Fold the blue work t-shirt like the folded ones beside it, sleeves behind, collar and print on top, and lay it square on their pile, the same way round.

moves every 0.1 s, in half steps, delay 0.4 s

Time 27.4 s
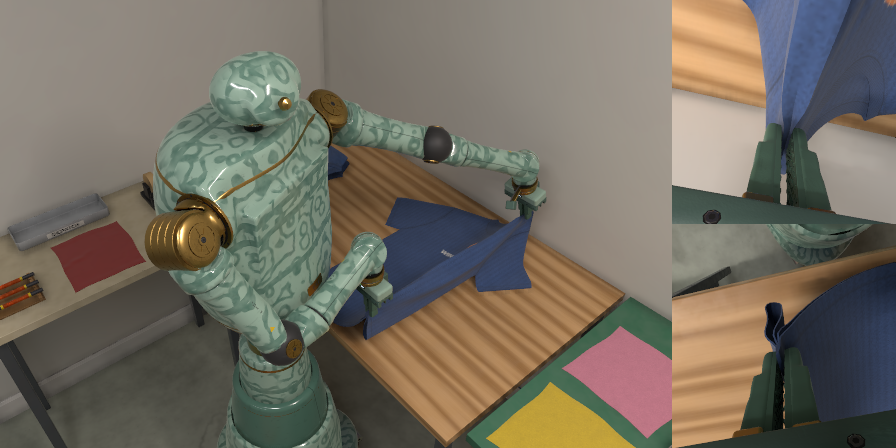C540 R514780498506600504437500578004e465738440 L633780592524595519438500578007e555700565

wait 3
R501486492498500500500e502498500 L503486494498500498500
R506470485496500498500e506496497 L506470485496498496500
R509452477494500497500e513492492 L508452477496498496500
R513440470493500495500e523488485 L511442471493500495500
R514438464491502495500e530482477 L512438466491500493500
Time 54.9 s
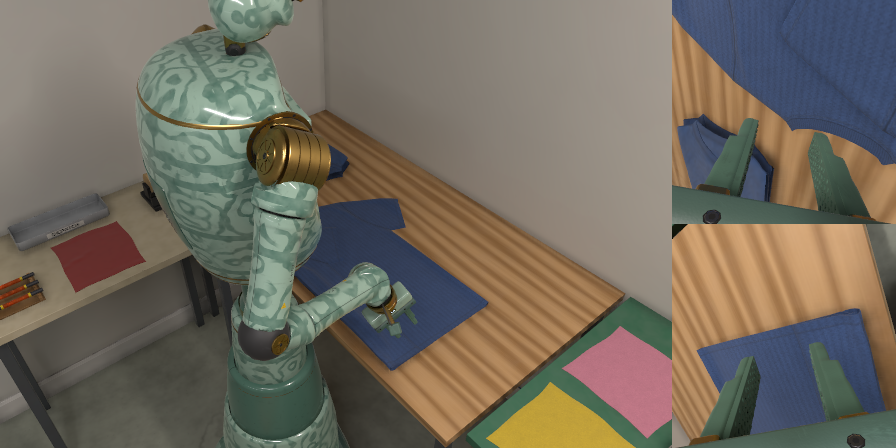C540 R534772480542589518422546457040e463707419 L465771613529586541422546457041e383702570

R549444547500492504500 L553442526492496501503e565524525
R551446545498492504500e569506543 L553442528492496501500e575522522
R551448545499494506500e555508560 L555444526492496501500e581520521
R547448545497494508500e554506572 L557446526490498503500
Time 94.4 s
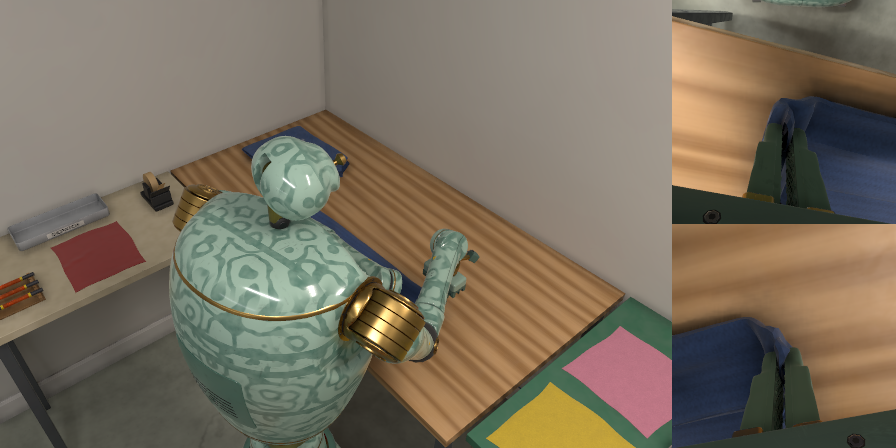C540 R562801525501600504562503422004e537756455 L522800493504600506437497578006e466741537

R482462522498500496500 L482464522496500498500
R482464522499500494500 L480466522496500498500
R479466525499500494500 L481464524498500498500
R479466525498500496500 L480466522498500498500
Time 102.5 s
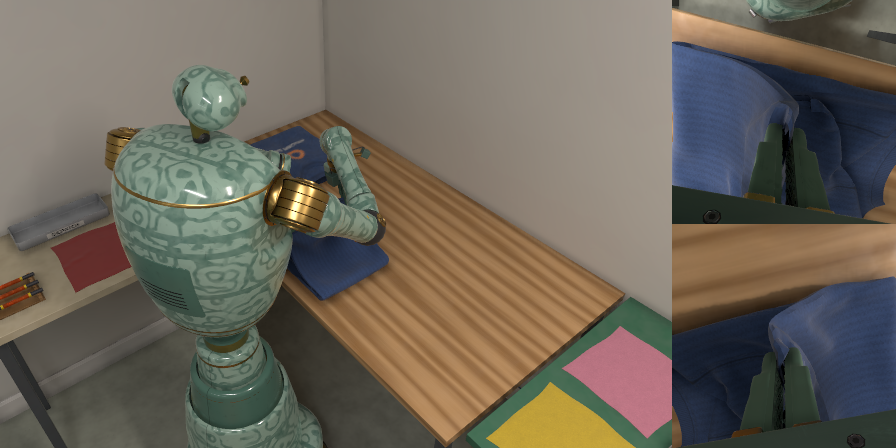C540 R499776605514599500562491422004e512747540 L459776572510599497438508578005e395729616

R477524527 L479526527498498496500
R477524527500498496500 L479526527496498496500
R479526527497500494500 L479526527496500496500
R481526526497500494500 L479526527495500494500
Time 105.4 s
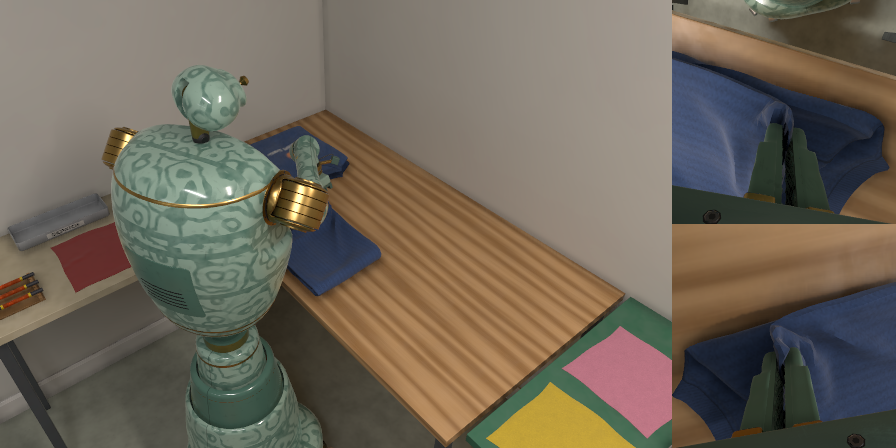C540 R482798626526596490561476424004e476741560 L441798594520597486439524576005e359742613

R525500469498508500500 L518500480500508500500 B506502519
R528498467500508500500 L520500478500508500500 B507502520
R530498462500508500500 L519498476500508500500 B508502521
R530500464498508498500 L521498475500508500500 B508502522
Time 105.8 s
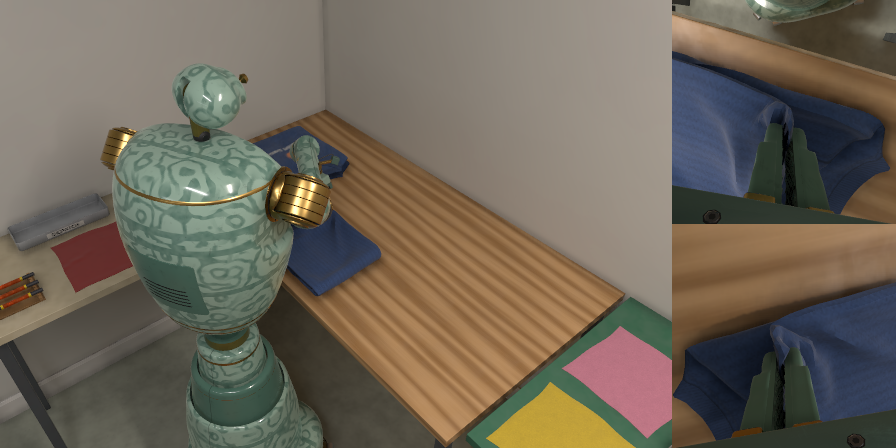C540 R482799626526596490560476424004e479745560 L441798594521597485439524576005e358743613

R532500462498508498500 L521500475500508500500 B508503523
R530498462498508500500 L519500474500508498500 B507503523
R530500462498510500500 L519498476500508498500 B507502522
R528500465500508500500 L519498476500508500500 B507502521
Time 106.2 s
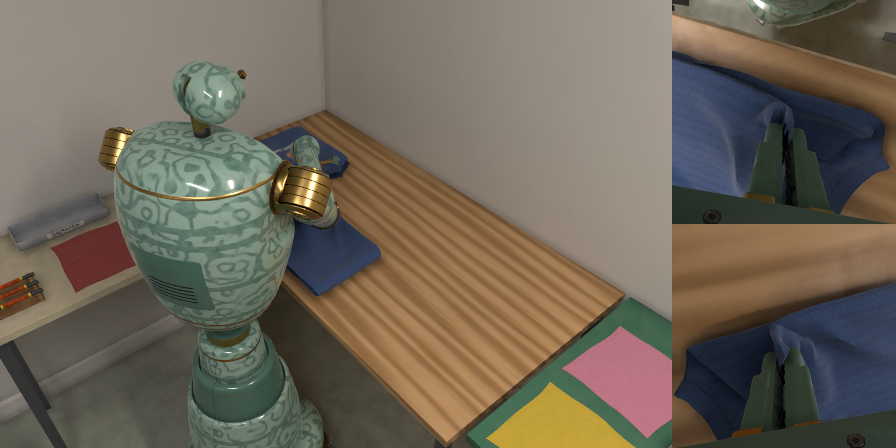C540 R482798626526596491561477424004e484751561 L441798594520597485439524576005e359744612

R528500467500508500500 L520500478500508500500 B507502520
R525498471498508500500 L516500480500508500500 B507502518
R521500473498506500500e535502486 L514498482500506500500 B506502516
R518500478500506498500 L512498485500504500500 B505502514
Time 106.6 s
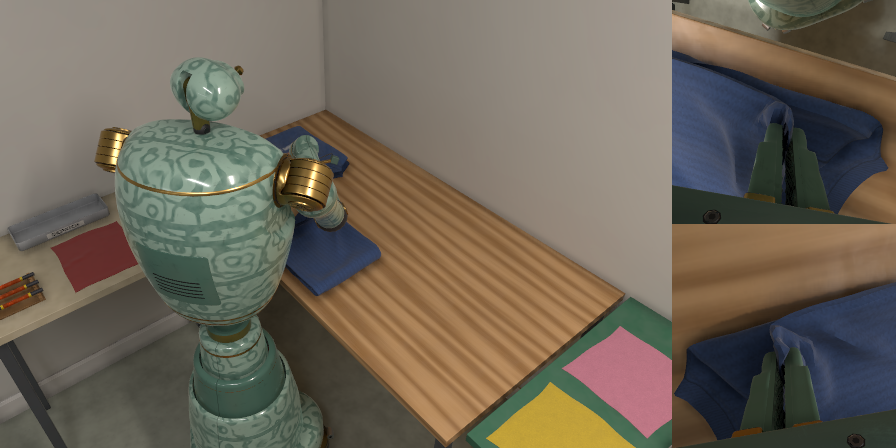C540 R482798626526596490561476424004e489754563 L441798594521597486439524575005e358745611

R516498482 L511500487500504500500 B504501512
R511498487498502500500 L507500491500504500500 B503501509
R507500491 L505498493 B502501505
R504500496500502500500
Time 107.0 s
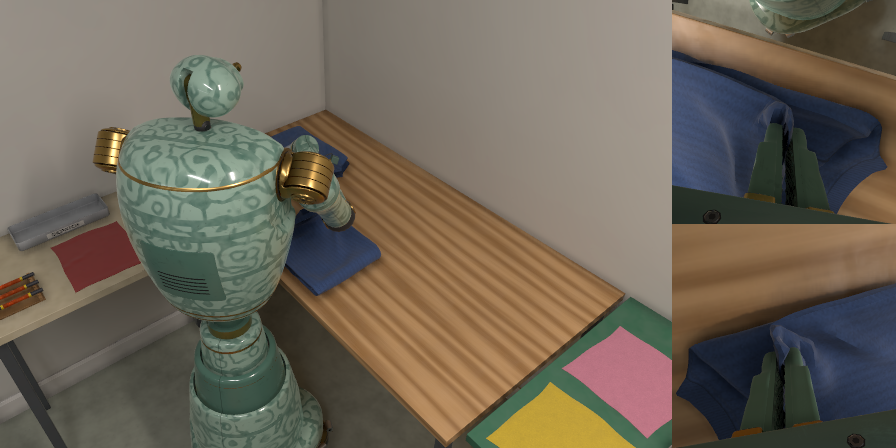C540 R481799627526596490561476424004e494756566 L441798594521597486439524575005e358746611

hold
hold
hold
hold
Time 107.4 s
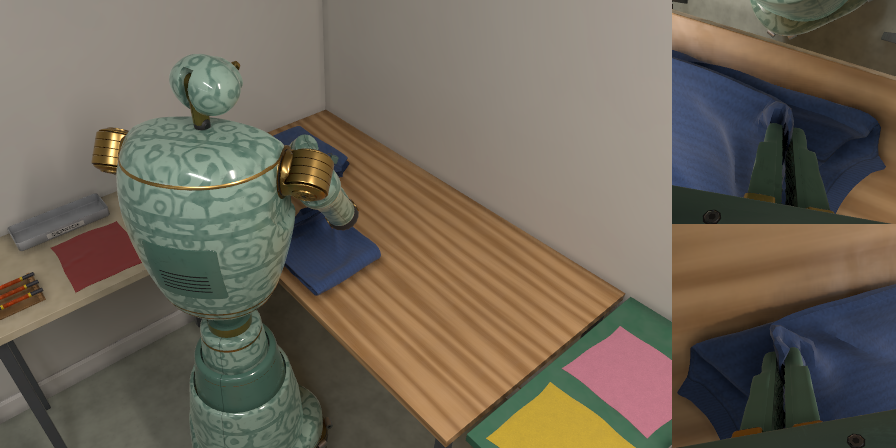C540 R481799627526596490561476425004e497757567 L441798595521597486439524575005e358746610

R496504502498500498500 L496504502498500498500
R492508505494500499500 L491510505496500496500
R485512510490502499500 L485514510491500495500
R481516514488502497500 L483518514489502495500
R484518518487502495500 L484520516489502493500
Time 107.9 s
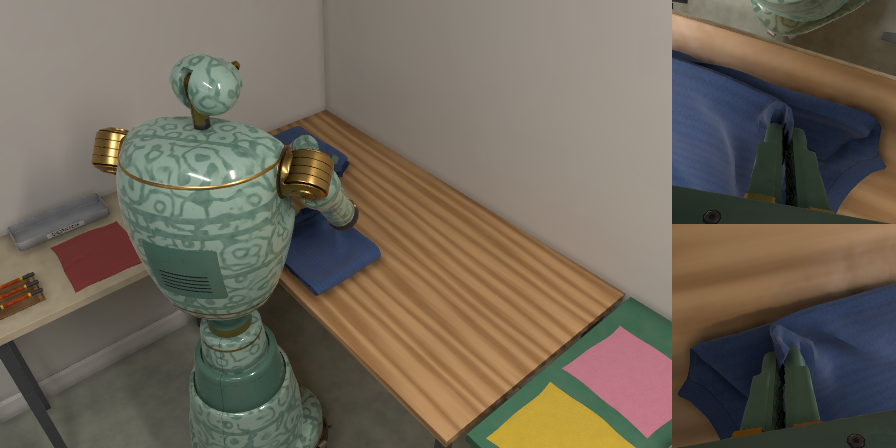C540 R481799627526596490561476424004e497757567 L441798595521597486439524575005e358746610

R486518518489500495500 L484520516489500493500
R484518518489500495500 L484520518489500491500
R484518518491500493500 L484518518491500491500
R486514516493500493500 L488514515493500493500
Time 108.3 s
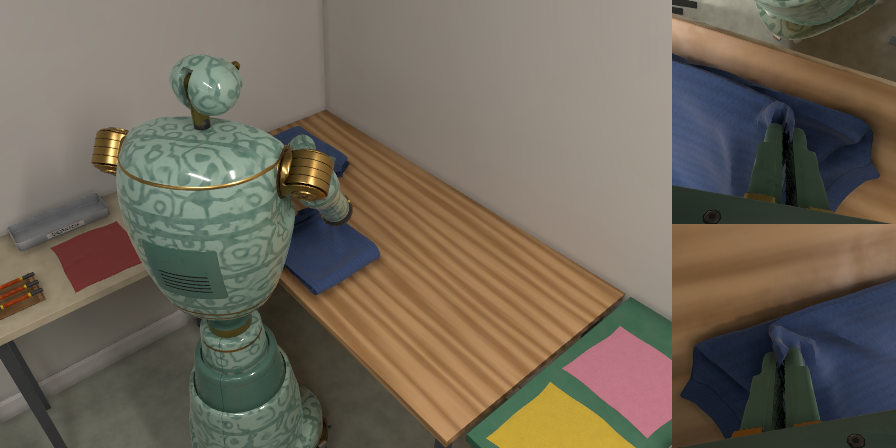C540 R479802629527595483559470426004e491755572 L438801597523595481440530574005e353747609

R489508511495500494500 L491510511493500495500
R496504504 L494504505
hold
hold
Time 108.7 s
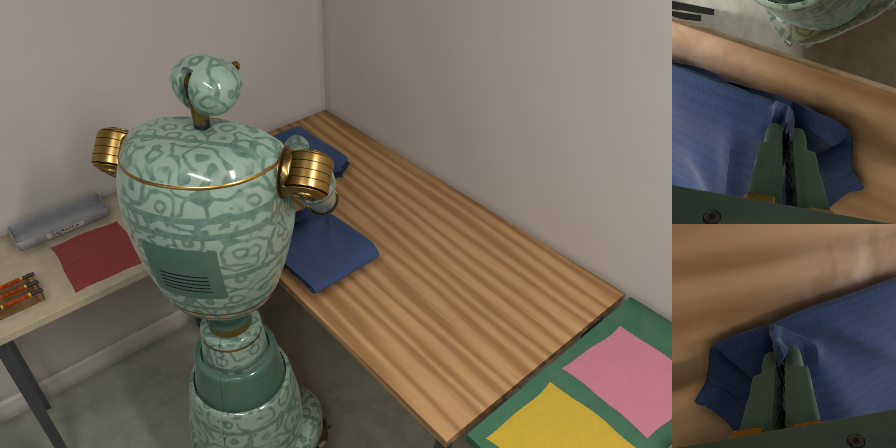C540 R476806633531592474557461428004e481751578 L435806600529592473442539572005e348748607

hold
R500500500500500500513 L500500500500500500513
hold
hold
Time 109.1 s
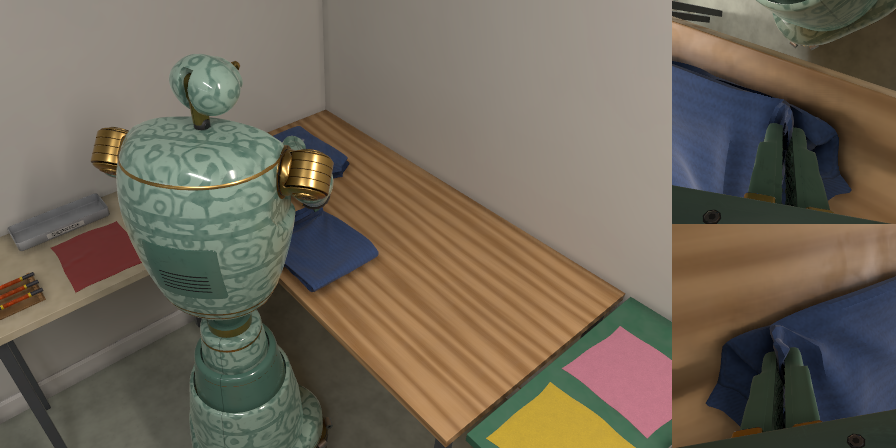C540 R474807634533590473557458429004e477749581 L434807602531590470443543571005e346749606

hold
hold
hold
hold
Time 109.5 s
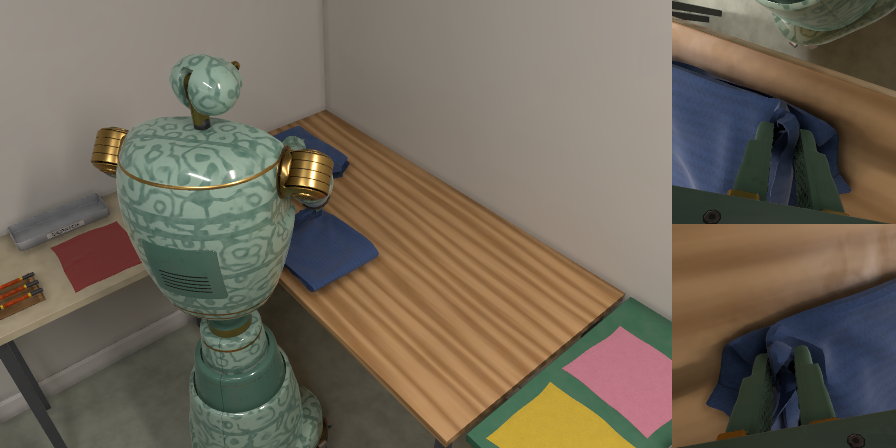C540 R474807634533590473557458429017e477749581 L434807602531590470443542571018e346749606

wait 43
R498498500 L500498500
R494498505 L496498504
R491498509 L493498509
R486496516 L488498515500500502500
R482496522500500502503 L482496522500500502503
R479496528 L479494527502500502500
R477494529504500504500 L477494529504500504500
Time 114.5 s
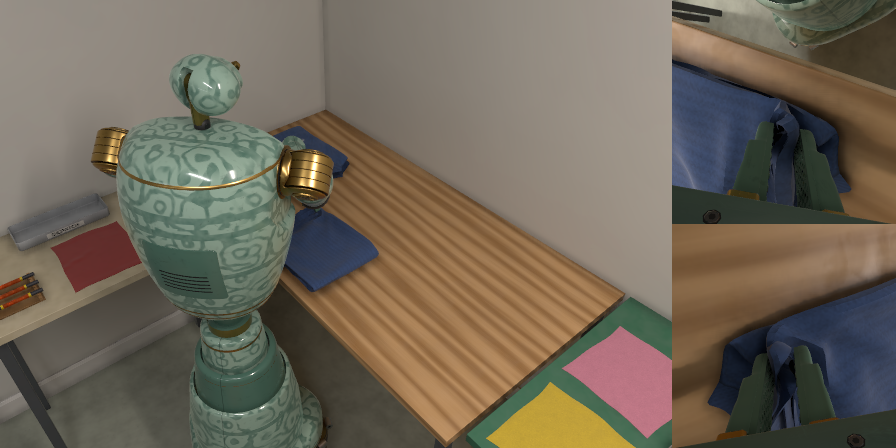C540 R474807635533590473556458429017e477748581 L433807602531590470443542571018e346748606

R479492525507500505500 L481494524507500505500
R486492518509500505510 L486492518507500505509
R493486511511500507500 L493484509509502507500
R498478502513500509507 L498476502511500509508
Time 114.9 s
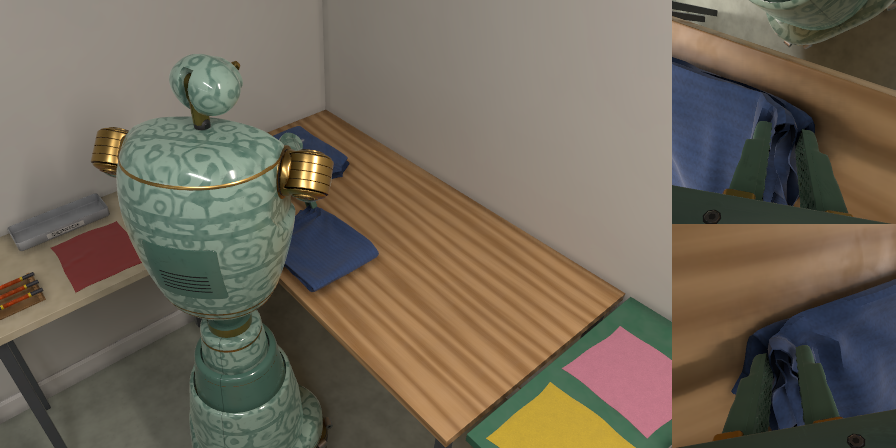C540 R470807639532590472557458429020e471742586 L430806607530591471443541571021e343747607

R500470500513500511500 L500472498513500511500
R502468498513500511506 L500468498515500510506
R504470496511500511500 L502470496513500511500
R505474491511500509507 L505476493511500511506
